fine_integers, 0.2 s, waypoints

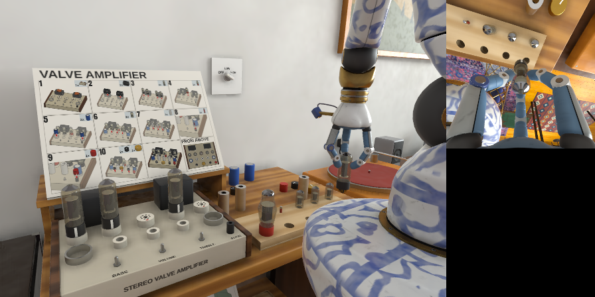R 349 -144 946, 0 0 -100, -27 -96 0, 24, tips 0 -20 146, 18 11 146, -16 10 145. Base. Camera -84 456 1151, 84 -48 -25, -49 -87 1
34935,-14430,94627,31123,-4216,74,2431,0,-2028,14578,1809,1088,14591,-1635,982,14547,0,0,0

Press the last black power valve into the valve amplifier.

35913,-10820,95982,31447,297,59,910,0,369,13282,-1191,-708,12493,1155,-711,12549,7,7,-1
